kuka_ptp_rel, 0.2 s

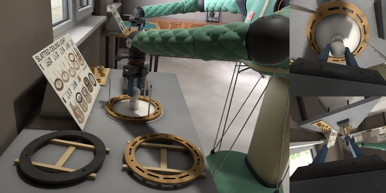R joints 51 81 -61 94 -30 67 90, 702 -524 973, 15 89 -42, -99 17 1, 66. L joints 82 51 -98 108 81 -79 -165, 727 246 844, -1 1 -100, -68 -73 0, 44. Torso joints 667. Camera 791 1214 1259, -10 -91 -41, -99 8 8

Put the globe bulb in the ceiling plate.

L: PTP_REL {A1 -0.11, A2 0.15, A3 0.13, A4 0.01, A5 0.15, A6 0.31, A7 -0.46}
L: GRIP(55.6)
